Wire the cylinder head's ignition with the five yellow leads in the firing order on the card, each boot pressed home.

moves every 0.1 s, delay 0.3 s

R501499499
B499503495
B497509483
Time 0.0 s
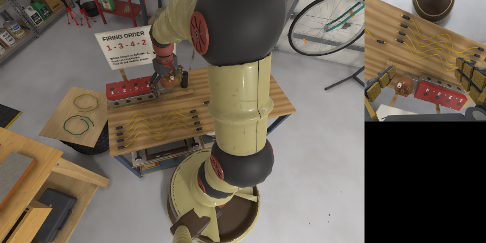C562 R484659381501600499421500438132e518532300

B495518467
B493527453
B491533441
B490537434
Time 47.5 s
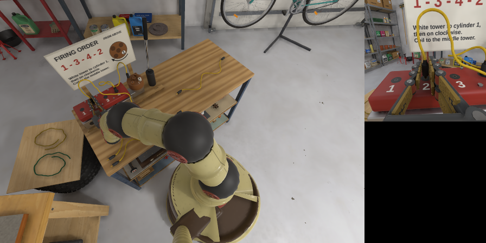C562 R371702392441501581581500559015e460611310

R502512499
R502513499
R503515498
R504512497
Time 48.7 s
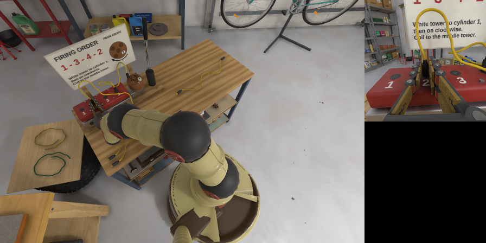C562 R371704392441502581581500559015e460613310

hold
hold
hold
hold
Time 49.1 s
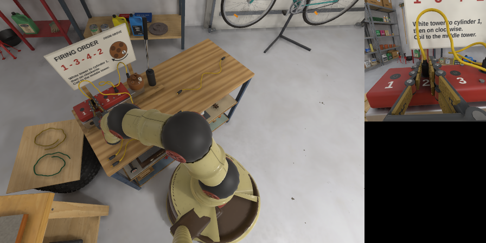C562 R372704392441502581581499559015e460612310

hold
R503498497
R509496491
R516492486497502503500
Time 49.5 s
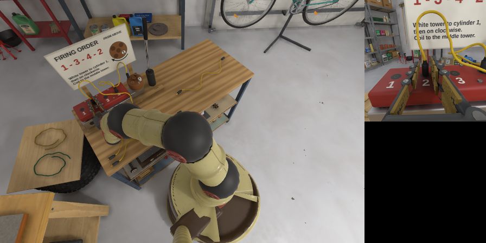C562 R371704392441502581581499559026e460612311

R520489484491506508500e507487484
R521488486486511512500
R522488491484514516500
R521488495484515518500
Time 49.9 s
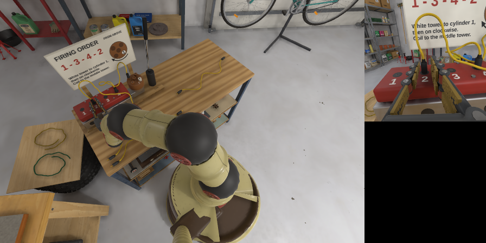C562 R377702387444504583583507555026e462607306

R520488497484516518500
R520487499484517519500
R520488500485517520500
R519488501487517520500
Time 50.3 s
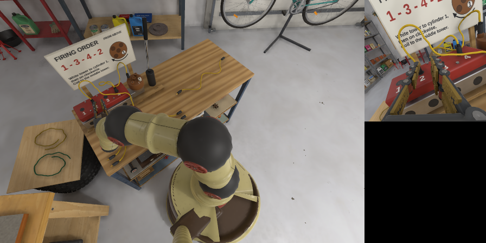C562 R387697384463514592586543528026e465599300

R518488501488518521500
R518488502488518521500
R517487502488518521500
R517488502489518521500
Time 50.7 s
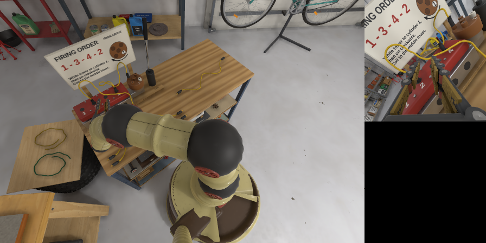C562 R394692384481524595571570497026e467593297

R517488502490518521500
R518489502490518521500
R517489502490518521500
R517491502491518521500
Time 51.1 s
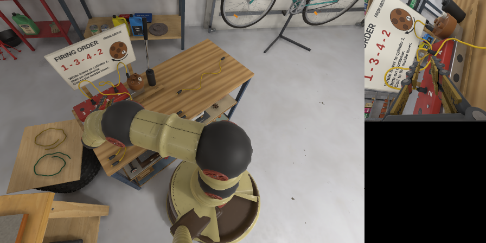C562 R401688385496535594542585470026e470587296

R517492503491519521500
R518493503491519521500
R518494502491519520500
R518495501492520519500
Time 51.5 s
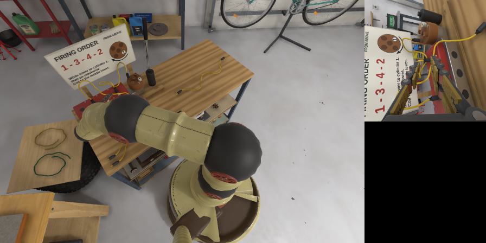C562 R407685386507546589509588454026e474581296

R518496502492521519500
R518498502492521519500
R518499502492521519500
R518499502493521519500
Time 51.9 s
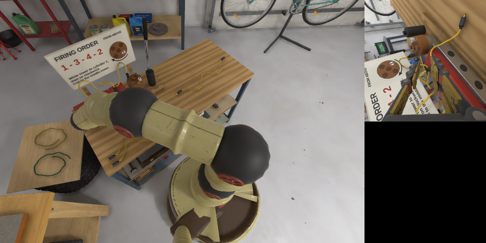C562 R414684387516559579468579447026e478577298

R518500502493521518500
R517502501493522517500
R516503501493522517500
R516504502493522516500
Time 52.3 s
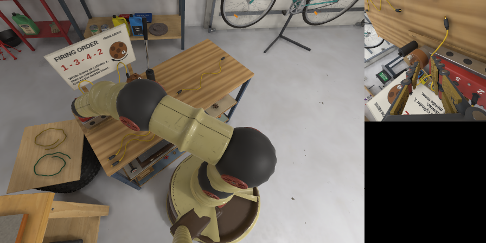C562 R421685387520572566433559455026e483573300

R517504502493523516500
R516504501494524516500
R516505501494524515500
R516506501494524515500
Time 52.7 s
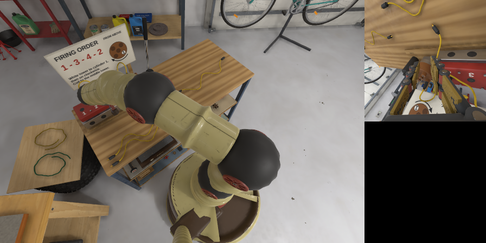C562 R429687388520584550407533482026e486571303

R515506502494524514500
R515505501493524514500
R515505501494524514500
R515505501494525513500
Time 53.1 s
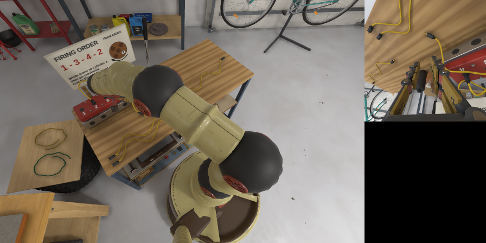C562 R435691388517592535402512516026e490570306

R515505501494525512500
R514505502494525512500
R515506502493526511500
R515506501493526511500
